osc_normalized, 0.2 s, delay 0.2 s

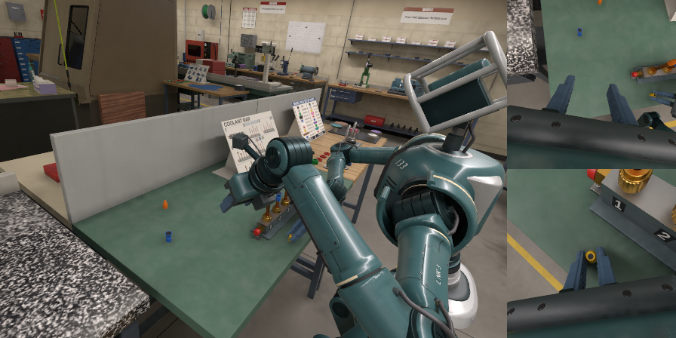R 356 117 17, 37 44 -81, 77 -64 0, 16. L 399 408 266, 59 -21 -78, -34 -94 -1, 50. Base. Camera 116 833 586, 46 -78 -42, -83 -54 10

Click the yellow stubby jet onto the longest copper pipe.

[0.015, -0.023, 0.157, 0.000, 0.001, -0.027, 0.99, 0.000, 0.000, 0.000, 0.000, 0.000, 0.000, 0.10, 0.000, 0.000, 0.000]
